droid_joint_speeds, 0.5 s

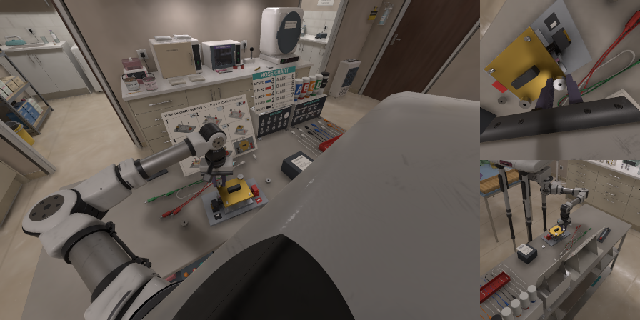R joints -21 90 84 120 88 95 122, 570 -263 92, 0 0 -100, 65 76 0, 24. Torso joints 649. Base. Camera 230 -56 594, 53 -49 -69, -68 -73 0

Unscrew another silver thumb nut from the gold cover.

[0.00, 0.07, 0.03, -0.01, -0.04, -0.05, -2.14, 0.84, 0.000, 0.000, 0.000, 0.000]
